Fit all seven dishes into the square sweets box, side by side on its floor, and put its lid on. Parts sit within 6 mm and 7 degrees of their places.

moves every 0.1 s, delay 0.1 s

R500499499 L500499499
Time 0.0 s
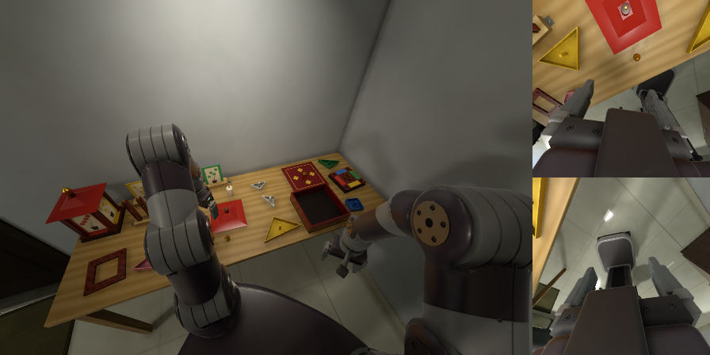C546 R558668310500600500592500461094e555550276 L434665358500600500592500461094e449554318

B504499503
B514495510
B527490518
B539487527
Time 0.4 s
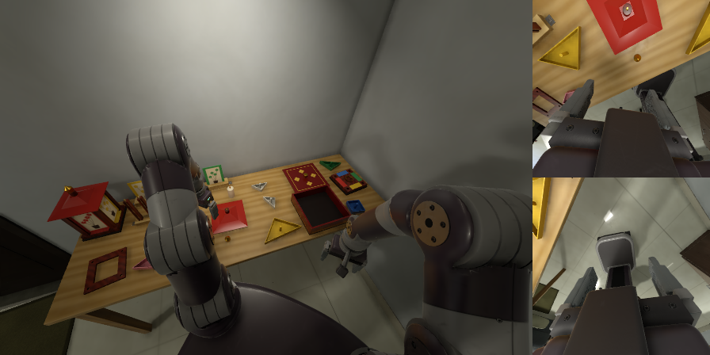C546 R559667311501600500592500461094e556550277 L435665359501600500592499461094e450554319

R505502503 B548484533
B554482538
B557481539
B556482538
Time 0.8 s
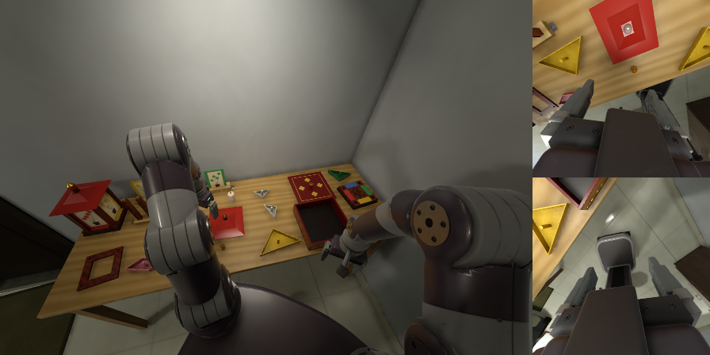C546 R558668310500600500592500461094e553550273 L434665358500600499592500461094e447554316

L500499498 B551484535
B542486530
B532489523
B519493514
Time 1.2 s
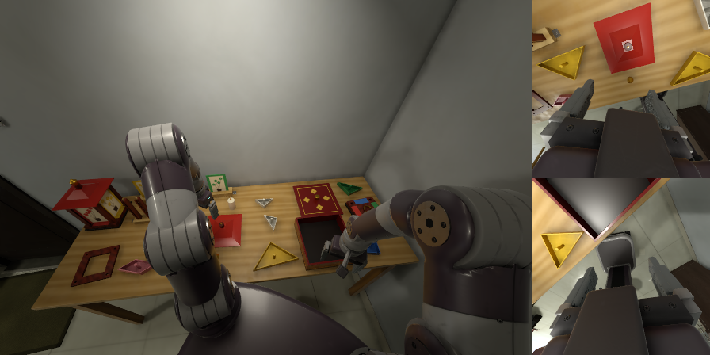C546 R557668309500600499592500461094e553549273 L433665357500600499592500461094e447554315

hold
hold
hold
hold
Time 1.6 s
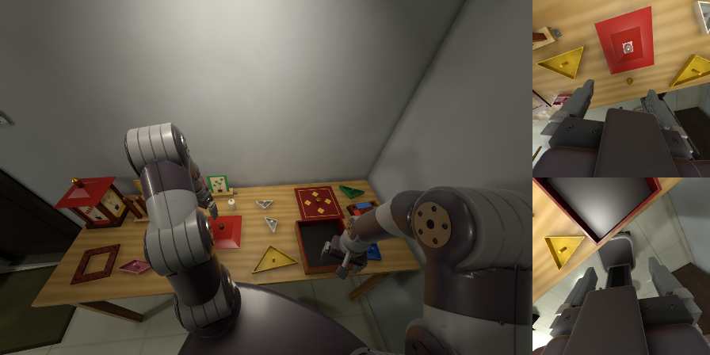C546 R558668310500600500592500461094e555549276 L434665358500600500592499461094e449553318

hold
hold
hold
hold
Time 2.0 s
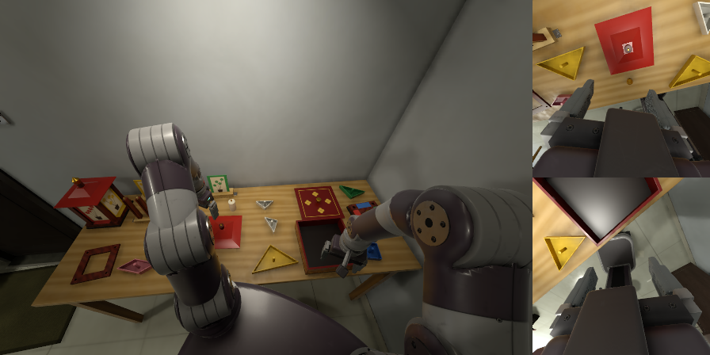C546 R558668310500600499592500461094e555550276 L434665358500600499592499461094e449554317

R493504501500502500500 L492502495
R484510505500505500491 L484507492
R474517510500510500500 L474512489
R466523514500516500466 L465515485500500500486
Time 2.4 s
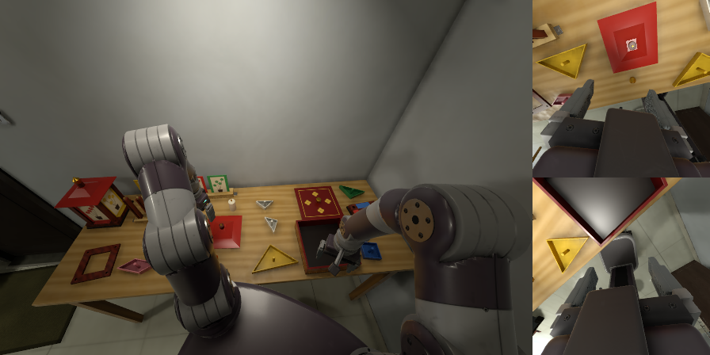C546 R553671312500600499590499455085e553551279 L429667356501600499592499461094e447555318

R458527517501522500500 L459518482
R453530518501527501479 L455519480500501501482
R451532518501530501500 L454520479
R452533519501531501500 L454520479500501501483
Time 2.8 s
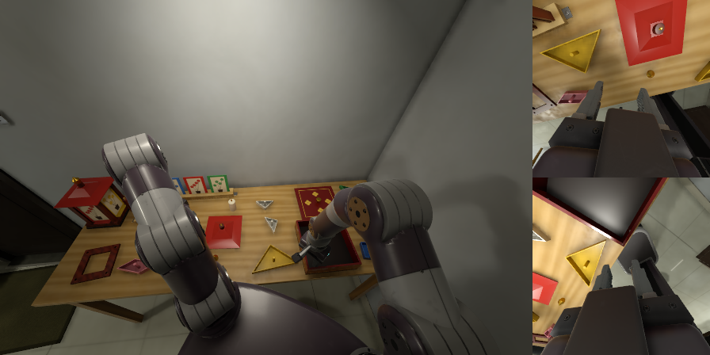C546 R535684320501600499568499427038e543561290 L411676349501600499592499460063e435560318

R453532519501529501500 L454520479
R456530517501526501500 L454520479500501502492
R462527514501520501500 L454520479
R469522512501514501500 L455520479
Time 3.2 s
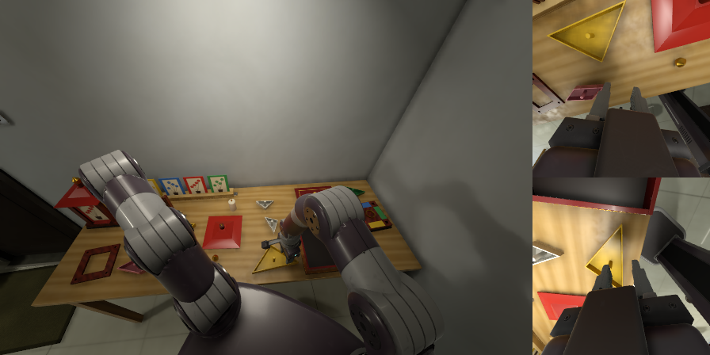C546 R515698327501600499533498406038e529577299 L391685340501600500591499459038e421568316

R478516509501510501500 L455520479
R486512505501506501500 L454520480500501501500
R493506502 L455520480
L457520481
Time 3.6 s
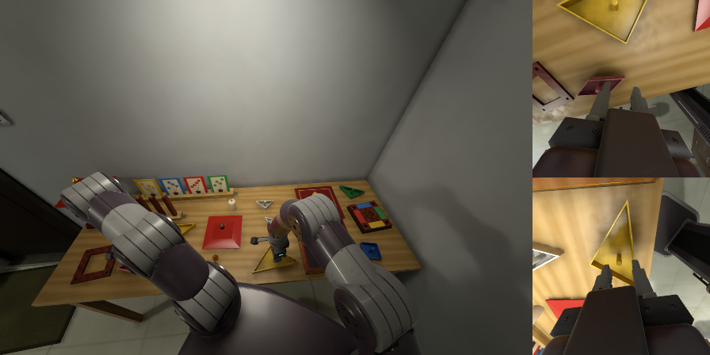C546 R506705331501600499521499402038e522586302 L371695332501600500591499458038e408580312

L463518484
L470516487
L479513490
L487509494
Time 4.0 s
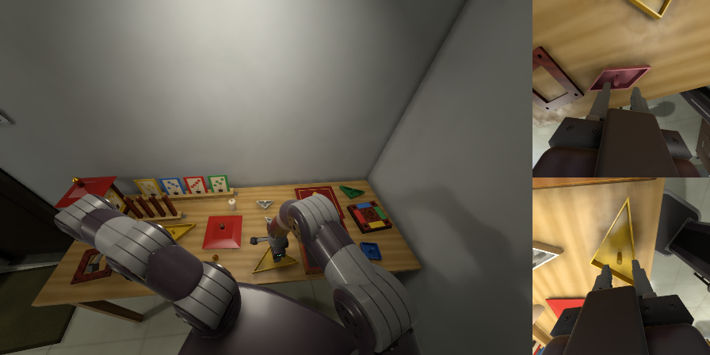C546 R506705331500600499521499402038e522586302 L356703326501600500591499458038e399592307

L494504497
L499500499500501501500
hold
L500499499
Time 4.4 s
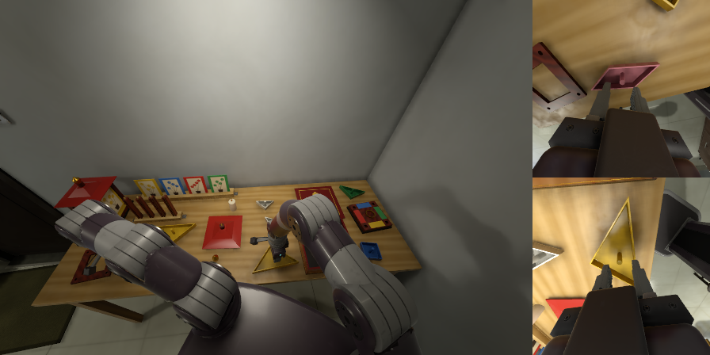C546 R506705331500600499521499402038e522586302 L354705325500600500590500457038e397596306

L500499499
hold
R501499499 L501498499
hold
L501498499
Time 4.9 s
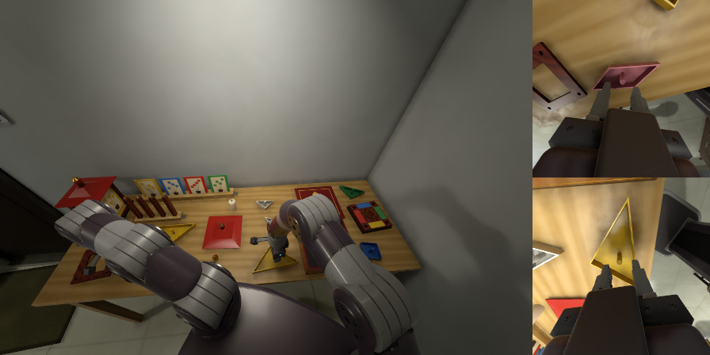C546 R506705331500600499521499402038e522586302 L354705325500600500590500457038e397596306

R501499499
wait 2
R500503500 L502502500
R500507501 L503507501
R499512501 L503513501
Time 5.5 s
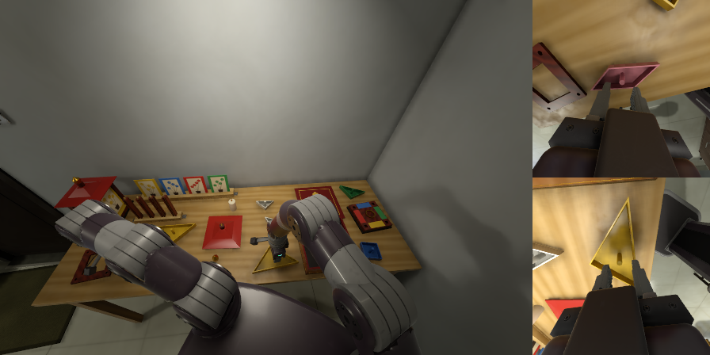C546 R506706331500600499521499402038e522587302 L354706325500600500590500457038e397596306

R499517501 L502517501
R500518500501501500500 L502519500
R500517500501501500490 L502518500500500500490
R501513499 L501513499
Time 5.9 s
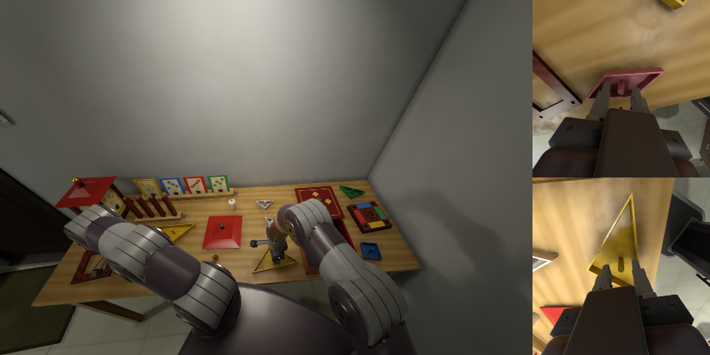C546 R506713332500600500520500402038e521593304 L355714326500600499590500457034e396602307

R501508499 L501508499
L501503499
hold
hold
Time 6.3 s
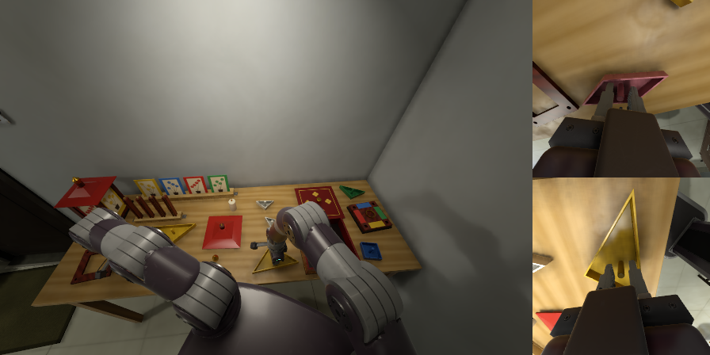C546 R506717332500600500520500402028e520597305 L355717326500600499590500457028e395606308

R501500499500500500472 L501499499500500500472
hold
hold
R500499500
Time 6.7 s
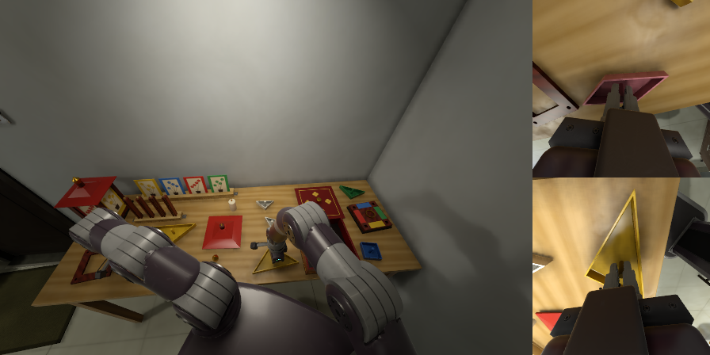C546 R506717332500600500520500402011e520597305 L355717326500600499590500457011e395606308

hold
hold
R501499499
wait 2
R501482499 L502484500500500498500
R501464499 L506470501499500496500
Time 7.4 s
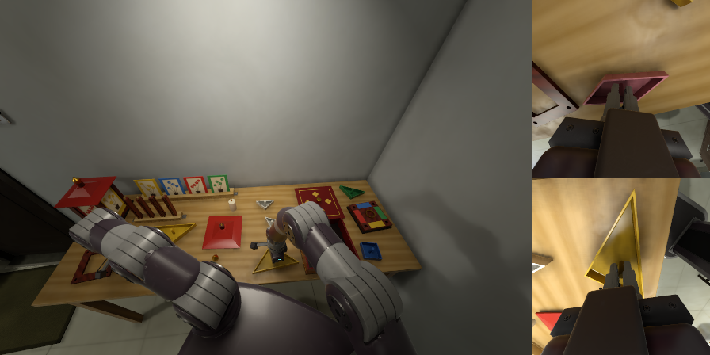C546 R506716332501600499520499402011e520597305 L355717326501600499590499457011e395606308

R503452499500498500500 L519460503498499495500
R509450499499496500500 L532457506498499495500
R529464500499489500500 L545462508498499496500
R549482502500481500500 L556472509497498497500
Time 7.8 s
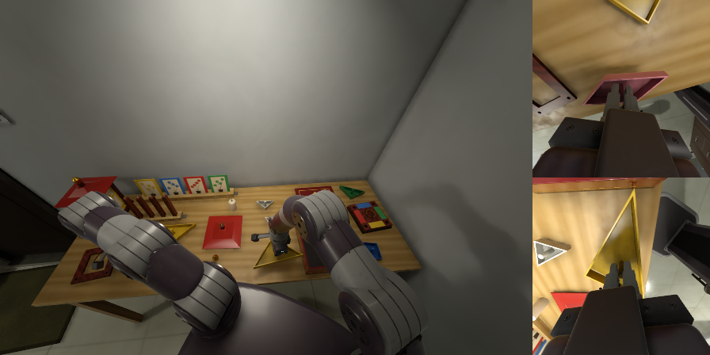C546 R509696332500600500525500403011e524581300 L365700328506600497591493458011e400592309

R558493502500476500500 L562481510498498498500
R560498502500472499500 L564487509499498499500
R560499501500468499500 L565492507499497500500
R559499501500466499500 L565495505498497500500
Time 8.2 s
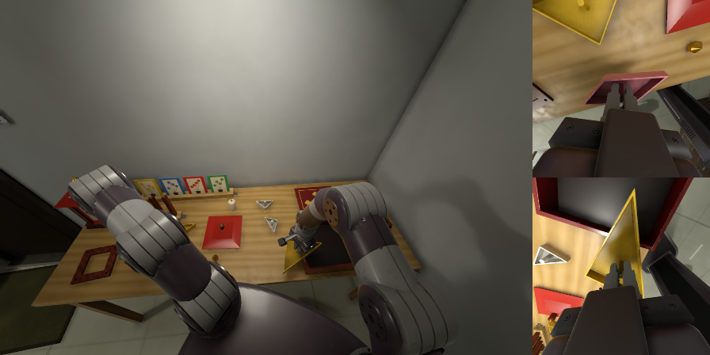C546 R533694333499600500560500420011e538575301 L391693332507600494592491461011e412576313

R559499501500464499500 L565497503498497500500
R560499501500463499500 L565499502499497500500
R560499501500464499500 L566499501499497500500
R560500501500464499500 L566499499499497501500
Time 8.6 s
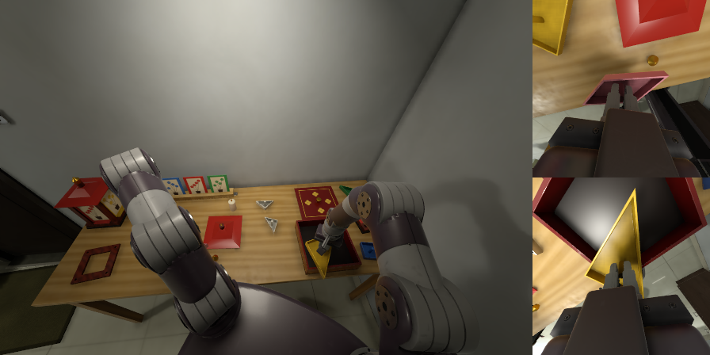C546 R559694334499600500593501463011e555575302 L418692333505600492594492466011e427570320

R560500501500465499500 L566499497499497501500
R560500501500467499500 L566500495499497501500
R558500502500471499500 L566500493499497501500
R554500501500475499500 L566499492499497502500
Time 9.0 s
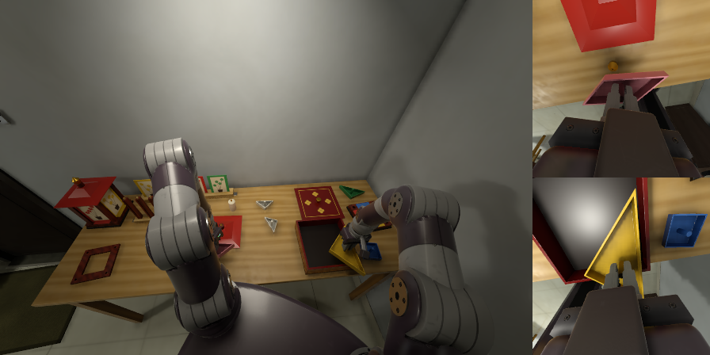C546 R584694335499600499599501513011e572577301 L446692332502600490595495470011e446567326

R546501501500480499500 L565499490500496502500
R538501500500485499500 L565499488500497502500
R528501500501490499500 L564499486500497502500
R518501500501495499500 L563499485501497503500
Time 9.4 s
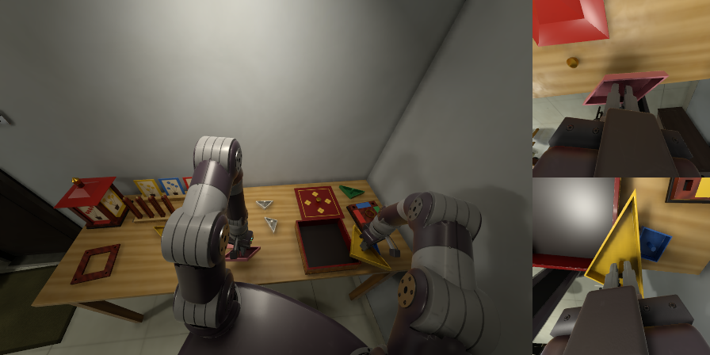C546 R602695336500600499592501539011e583581299 L474692328497599490597500475011e471566327

R509501499500498499500 L562499483501497502500
L562499483502497501500
L562500481502498501500
L562500480501498501500
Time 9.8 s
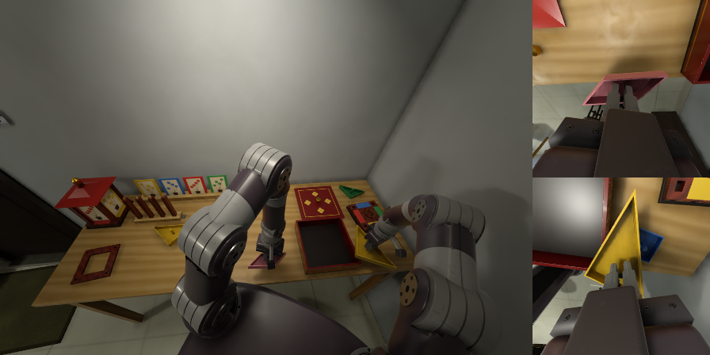C546 R606696336500600500591500542011e585583299 L501692321493599493598506479011e496566319

L560500478501498501500
L557500478502498500500
L549503479502498497500
L539505482502499494500
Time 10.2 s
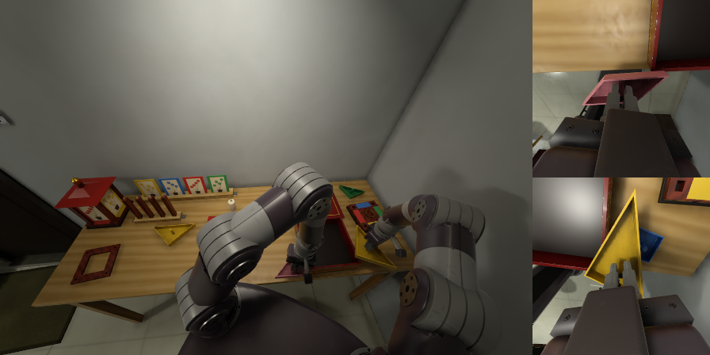C546 R606696336500600500591500542011e585583299 L526693313491599496598509482011e513569306

L527506487503499493500
L518506491503499493500
L509504494
hold
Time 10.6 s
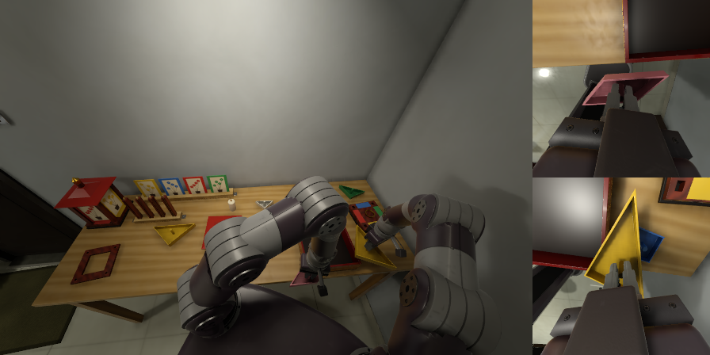C546 R606696336500600500591500542011e585583299 L537695308499600500599501483011e519571299

hold
hold
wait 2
R497498500 L497500500
hold
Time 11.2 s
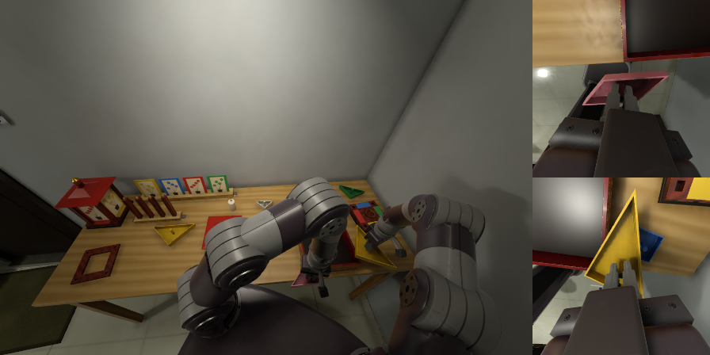C546 R606696336500600500591500542011e585583299 L537696307500600500599500483011e519572299

hold
L499499499
hold
B501500500
B508496500
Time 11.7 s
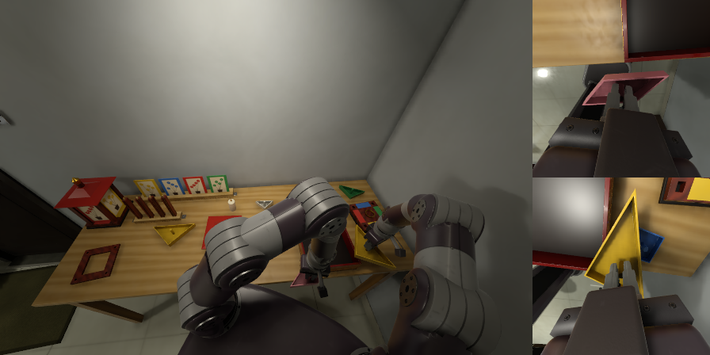C546 R605696337500600500591500542011e585583299 L537696307500600500599500483011e519572299

B522490500
B535484500
B544479500
B547477500
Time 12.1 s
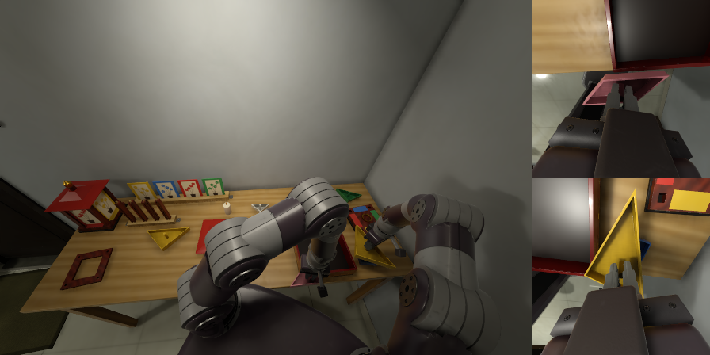C546 R606695337501600500591499542011e584583298 L538696308500600500599500483011e519572299

B544479500
B535484499
B521491499
hold
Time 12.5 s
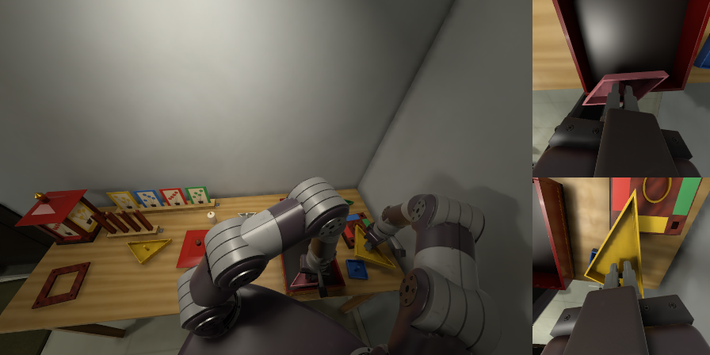C546 R604696336500600499591500542011e582583296 L536696306499600499599501483011e516572296

hold
hold
hold
hold
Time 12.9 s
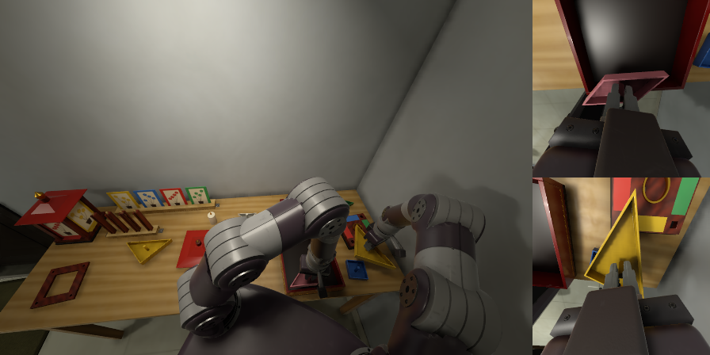C546 R606695337501600500591499542011e586582300 L537696308500600500599500483011e520572300

hold
hold
hold
hold
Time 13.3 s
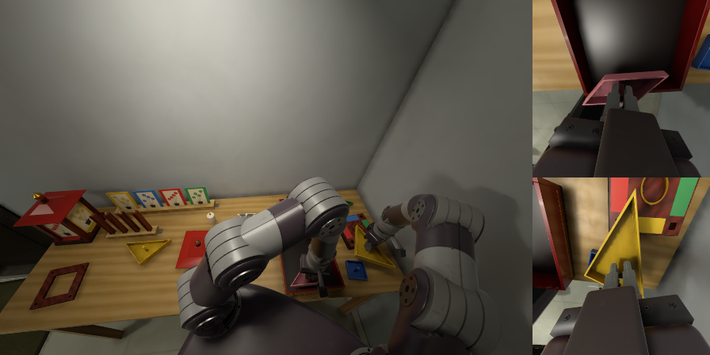C546 R605696336500600500591500542011e585583299 L537696307500600500599500483011e519572299

hold
L499507501
L498514501
L498516500500499500500
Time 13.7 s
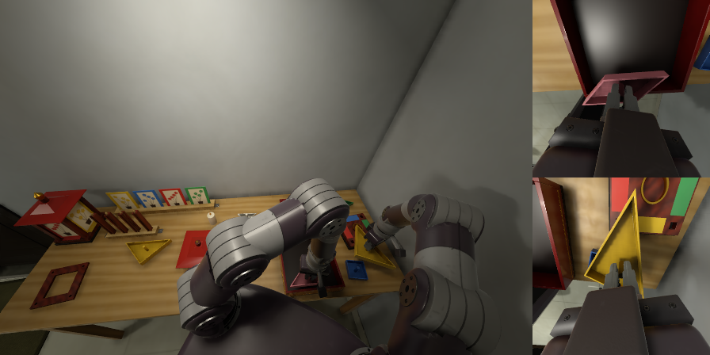C546 R605696337500600500591500542011e585583299 L537698308499600500599501483011e520573300

L498515500
L499515500
L499515499
L499516499
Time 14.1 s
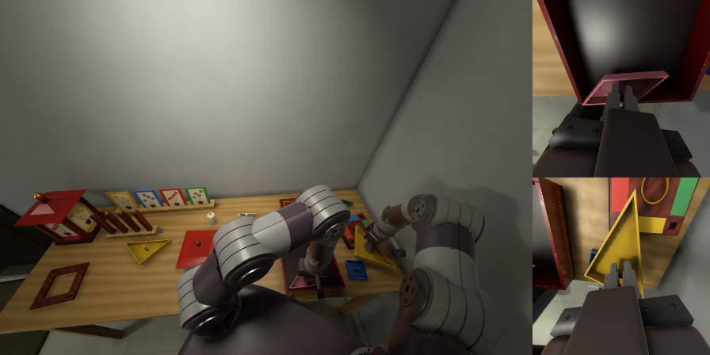C546 R605696336500600500591500542011e585583299 L537706308499600499599501484011e523579301

L499516499
L498514498
L497512496
L498509497
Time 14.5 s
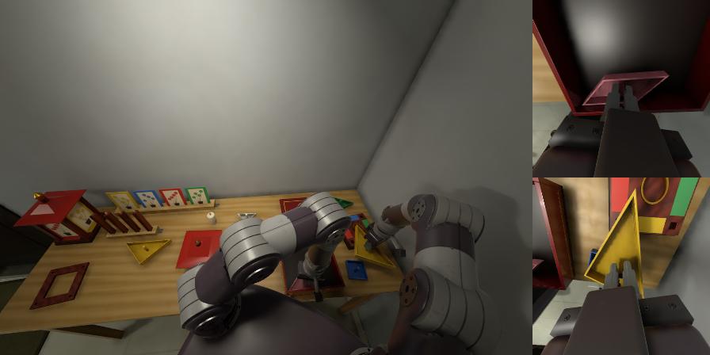C546 R605696336500600500591500542011e585583299 L536713307499600499599501484011e525586302

L499505499
L499502499
hold
hold
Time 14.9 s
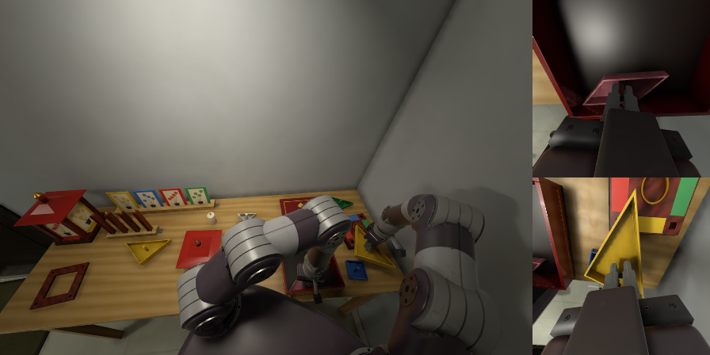C546 R605696336500600500591500542011e585583299 L536715307499600499599501484011e527589302

L499501499500500500510
L499501499500500500508
hold
L499499500
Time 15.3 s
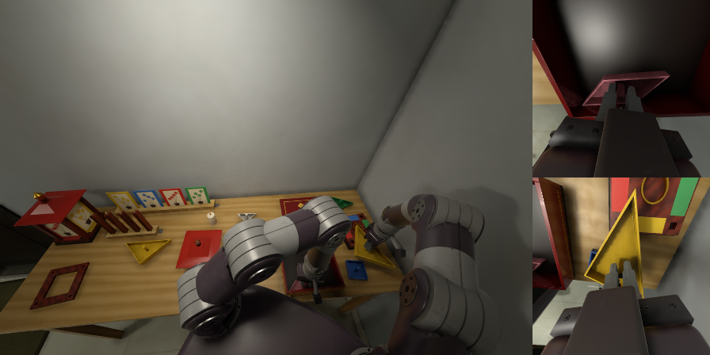C546 R605696336500600500591500542011e585583299 L536715307499600499599501484021e527589302

L499496500
L499492500500500501500
R494498500500498500500 L498485500
R485498501500496500500 L498479499500500502500
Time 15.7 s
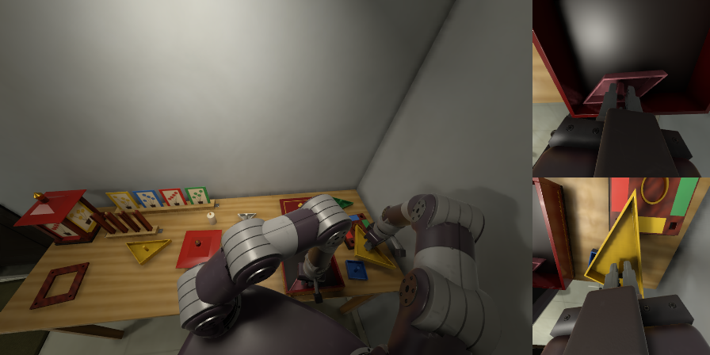C546 R605696336500600500591500542011e585583299 L536713307498600499599502484019e526588302

R472498503500490500500 L492479505499502501500
R460499505500483500500 L481484515499506501500
R450499507500476500500 L471491525499510500504
R443498508500468500500 L463497531499514500500
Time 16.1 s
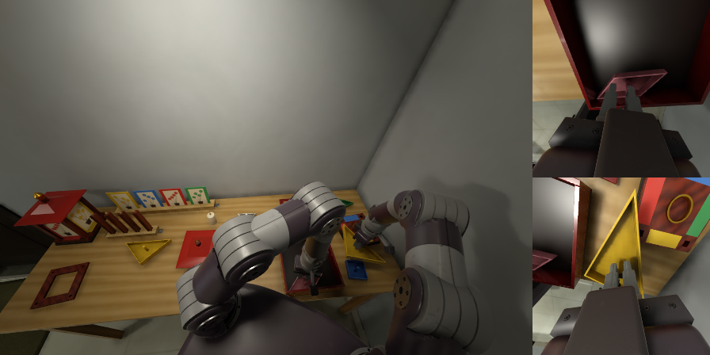C546 R591696339501600499581500559011e578581301 L531705312497600498598503478019e521580304

R440499508500463500500 L461499533499517500510
R441499508500462501500 L461500532499518500500
R441500507500463501500 L463500531500519499506
R442500507500465501500 L464499530500520499500
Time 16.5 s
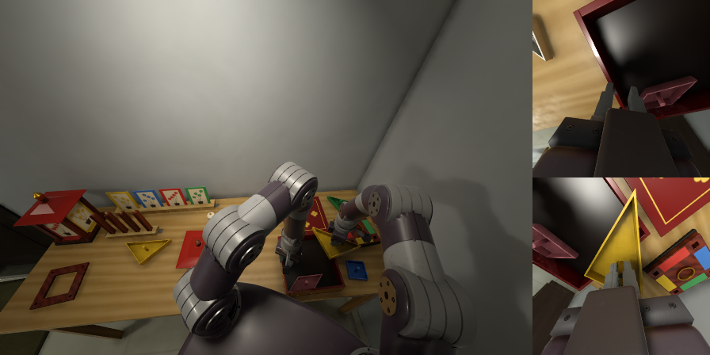C546 R566696342501600500538500593011e563580304 L515705325497600497589501454035e511579318

R446500507500470501500 L465499529500520500503
R454501506500477501500 L466499530500519499500
R465502504500485501500 L467499530499518499500
R476503503500491501500e491503502 L468499530499518499500e467502520
